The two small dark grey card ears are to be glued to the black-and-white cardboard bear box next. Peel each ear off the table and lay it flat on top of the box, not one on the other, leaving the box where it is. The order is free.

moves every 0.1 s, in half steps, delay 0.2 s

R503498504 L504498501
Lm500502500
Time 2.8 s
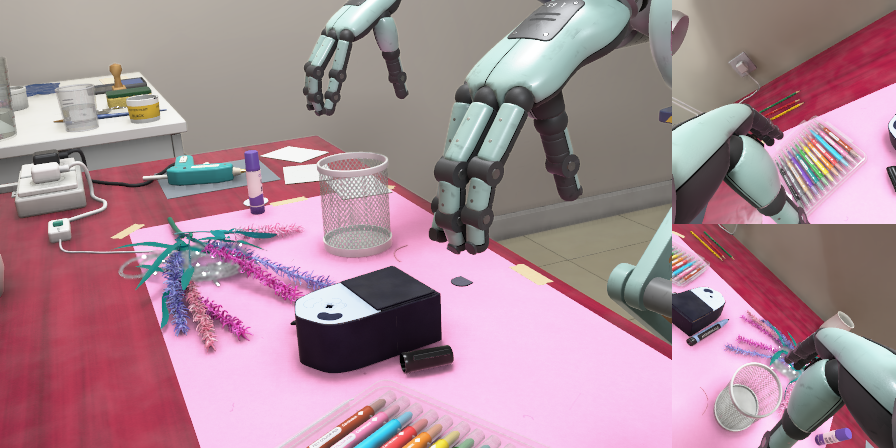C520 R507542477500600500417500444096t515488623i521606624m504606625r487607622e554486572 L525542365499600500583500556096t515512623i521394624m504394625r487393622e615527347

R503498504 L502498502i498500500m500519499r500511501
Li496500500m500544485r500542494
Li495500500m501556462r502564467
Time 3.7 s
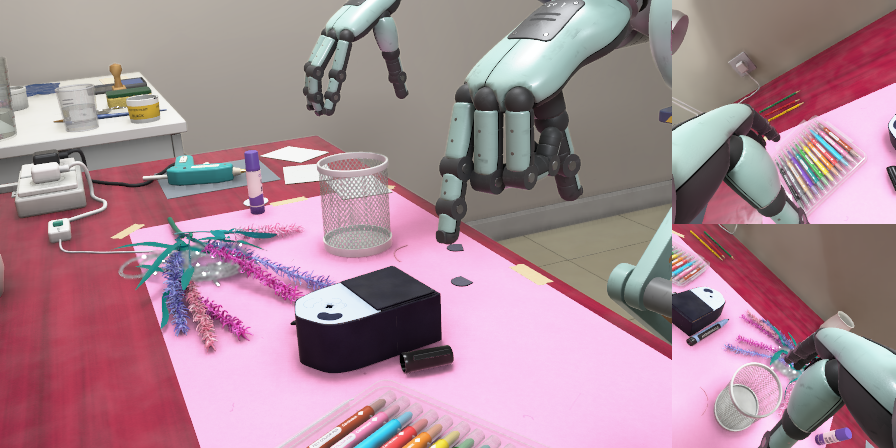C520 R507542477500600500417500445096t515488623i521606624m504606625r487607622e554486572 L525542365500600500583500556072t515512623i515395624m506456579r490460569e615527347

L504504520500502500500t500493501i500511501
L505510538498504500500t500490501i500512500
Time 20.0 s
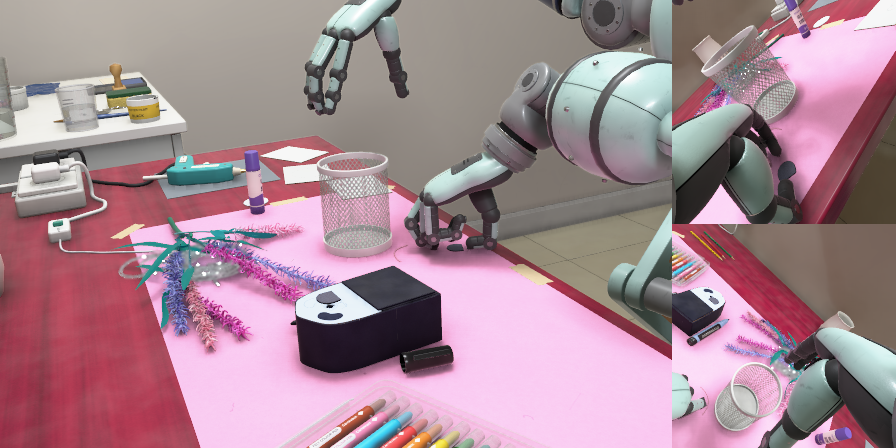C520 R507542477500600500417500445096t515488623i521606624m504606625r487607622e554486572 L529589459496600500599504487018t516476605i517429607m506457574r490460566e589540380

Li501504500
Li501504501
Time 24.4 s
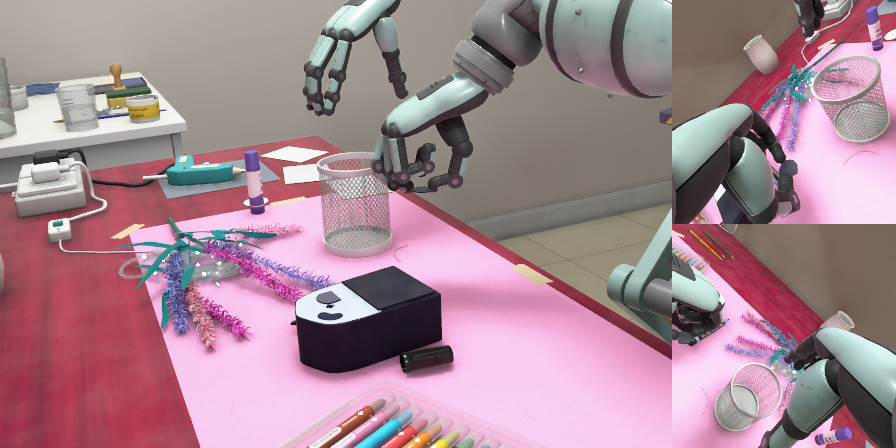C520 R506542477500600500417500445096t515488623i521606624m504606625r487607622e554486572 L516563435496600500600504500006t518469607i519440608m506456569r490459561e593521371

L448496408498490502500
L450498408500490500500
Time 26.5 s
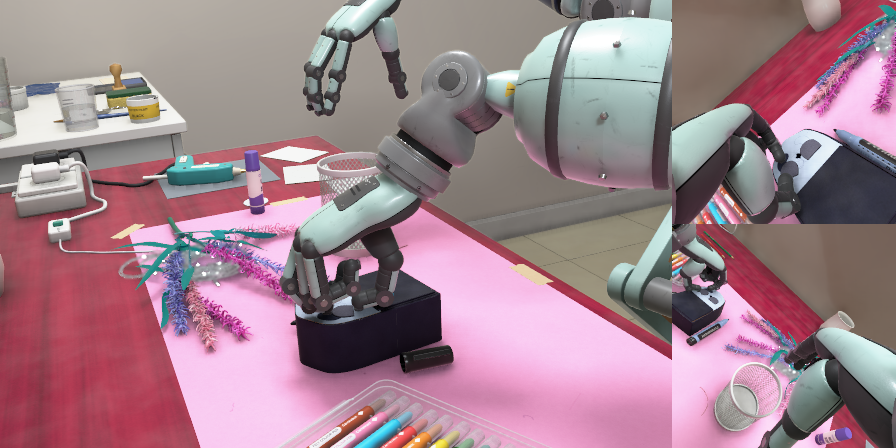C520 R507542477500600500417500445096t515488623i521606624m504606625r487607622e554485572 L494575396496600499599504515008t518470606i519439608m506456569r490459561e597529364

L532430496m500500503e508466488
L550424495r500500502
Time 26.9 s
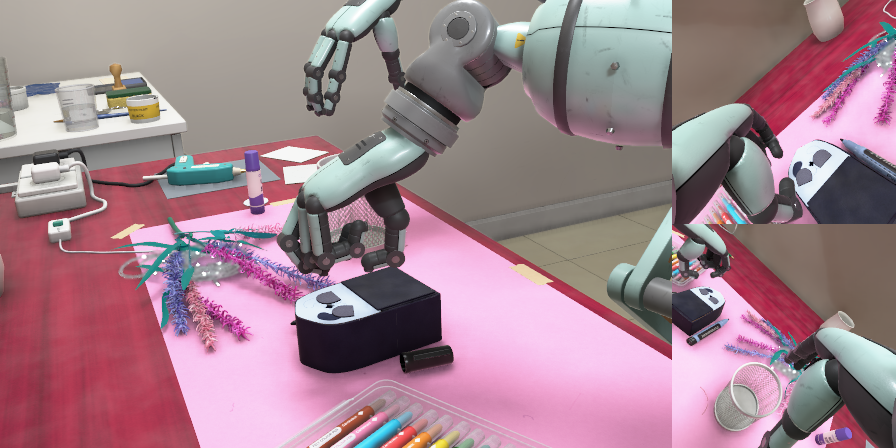C520 R506542477500600500417500445096t515488623i521606624m504606625r487607622e554485572 L497565395495600499599505515015t517474607i518432608m506456573r490460565e599523362

L570450491
L558460493m500500501
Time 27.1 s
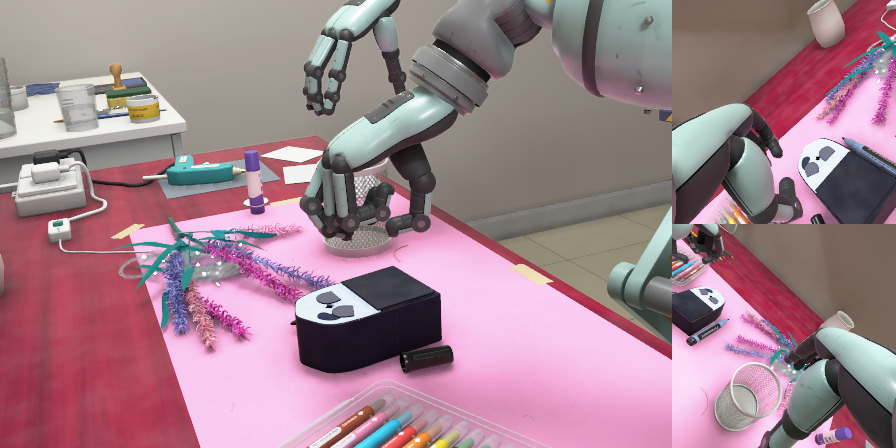C520 R507542477500600500417500445096t515488623i521606624m504606625r487607622e554485572 L504557395495600500599505515015t518474606i518432607m506456574r490460566e603519357

L542474498
L528482499
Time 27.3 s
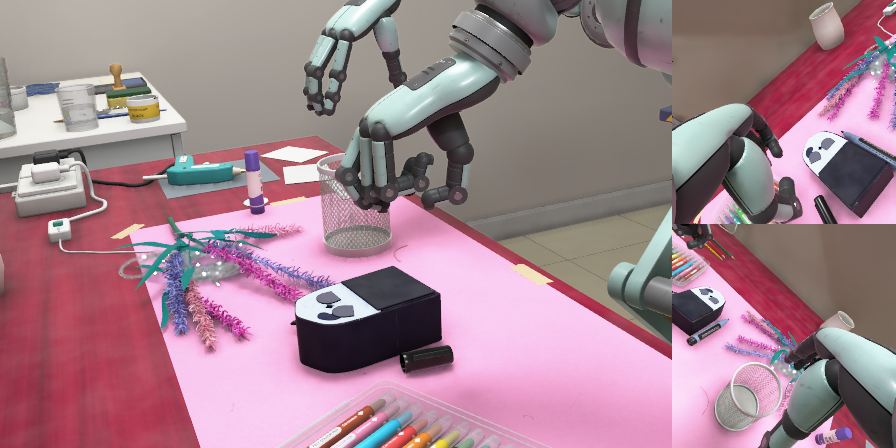C520 R507542477500600500417500445096t515488623i521606624m504606625r487607622e554485572 L511551394495600499599505515015t517474607i518432607m506456574r490460566e607517353

L516490499
hold
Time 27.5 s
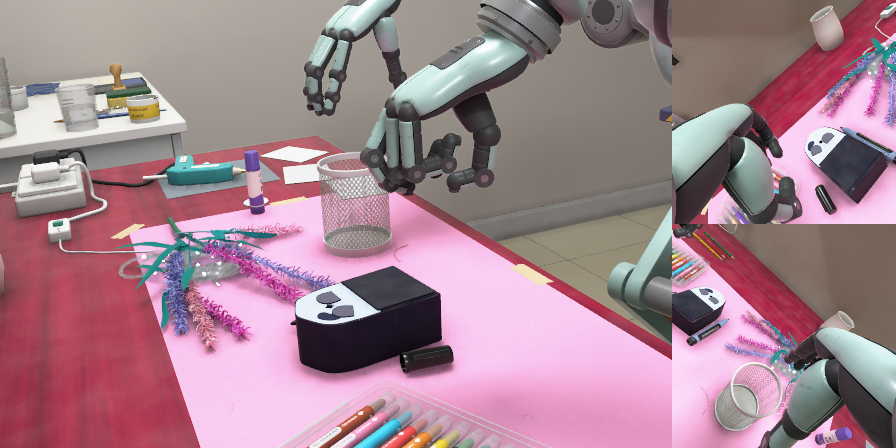C520 R507542477500600500417500445096t515488623i521606624m504606625r487607622e554485572 L516548393495600500599505515015t517474607i518432607m506456574r490460566e610516351

hold
hold
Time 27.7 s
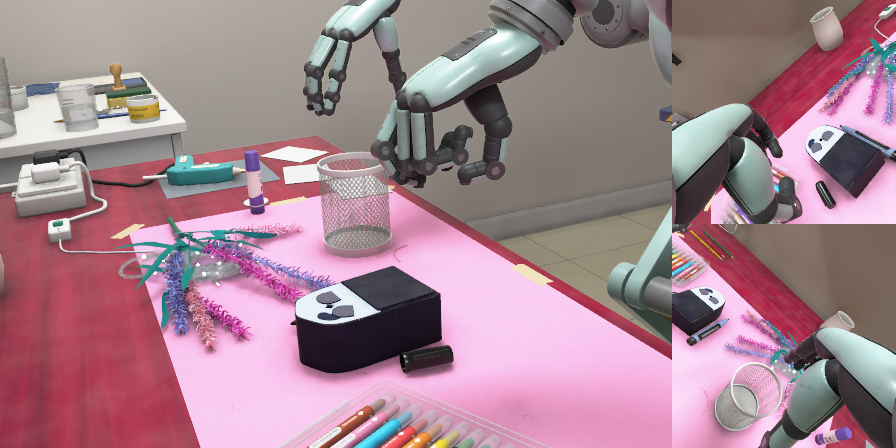C520 R507542477500600500417500445096t515488623i521606624m504606625r487607622e554485572 L517547393495600500599505515015t517474607i518432607m506456574r490460566e611515350

hold
hold
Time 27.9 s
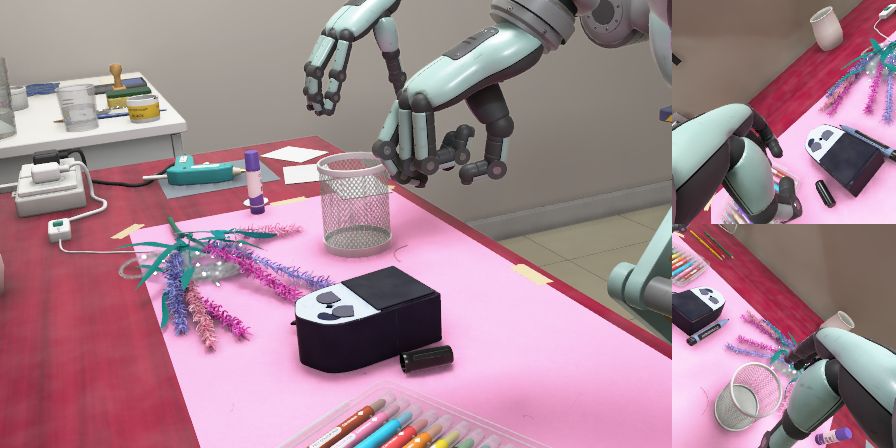C520 R507542477500600500417500445096t515488623i521606624m504606625r487607622e554485572 L517547393495600500599505515015t517474607i518432607m506456574r490460566e611515350

hold
hold
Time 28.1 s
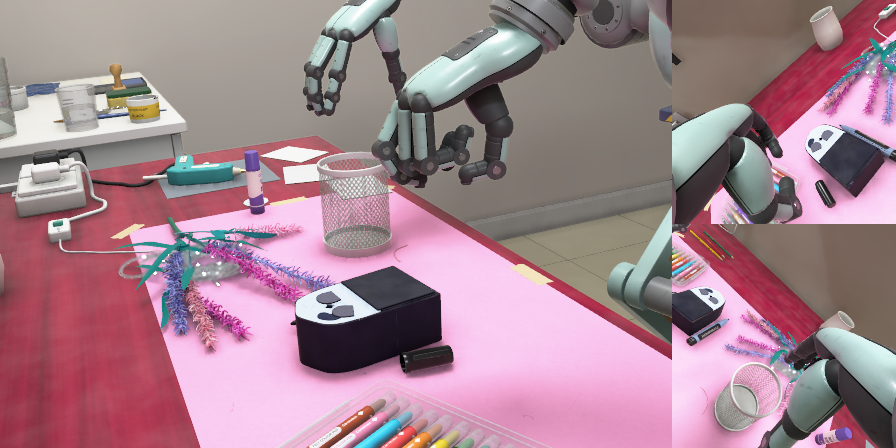C520 R507542477500600500417500445096t515488623i521606624m504606625r487607622e554485572 L517547393495600500599505515015t517474607i518432607m506456574r490460566e611515350

hold
hold
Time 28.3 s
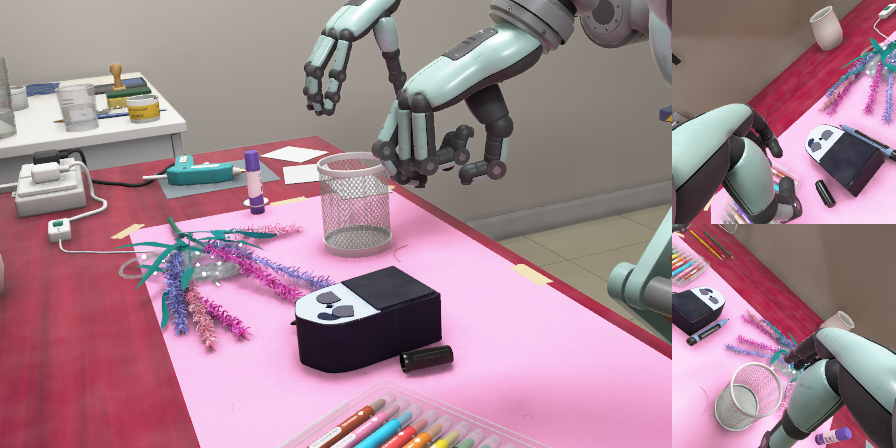C520 R507542477500600500417500445096t515488623i521606624m504606625r487607622e554485572 L517547393495600500599505515015t517474607i518432607m506456574r490460566e611515350

hold
hold
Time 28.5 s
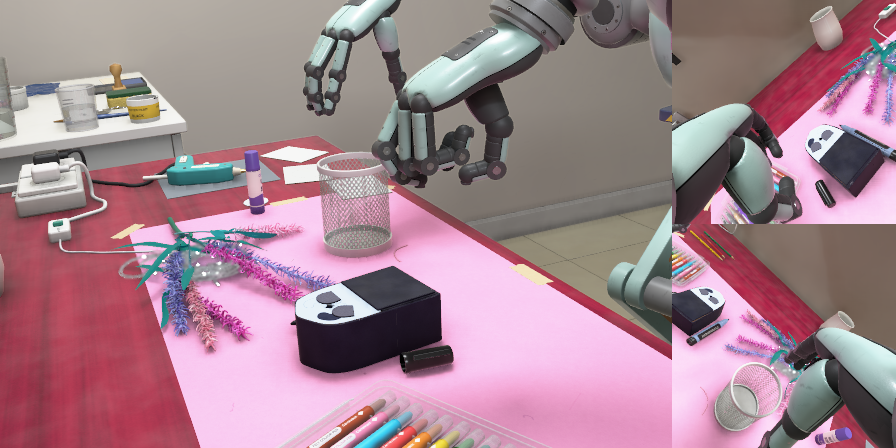C520 R507542477500600500417500445096t515488623i521606624m504606625r487607622e554485572 L517547393496600500599505515015t517474607i518432607m506456574r490460566e611515350

done
